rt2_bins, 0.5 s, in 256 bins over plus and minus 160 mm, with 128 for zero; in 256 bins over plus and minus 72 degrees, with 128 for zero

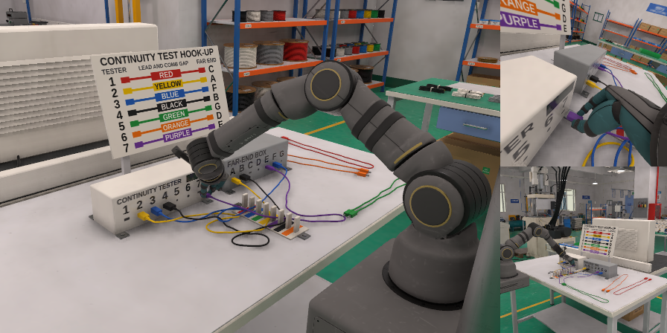R 634 -8 39, 48 1 -88, 4 -100 0, 2, tips 14 29 104, 14 50 106, 6 37 53. Base. Camera -137 669 525, 63 -68 -37, -72 -69 3

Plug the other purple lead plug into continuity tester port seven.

0 128 128 128 128 128 126 254 128 128 128 128 128 128 128 128 128 128 128 128
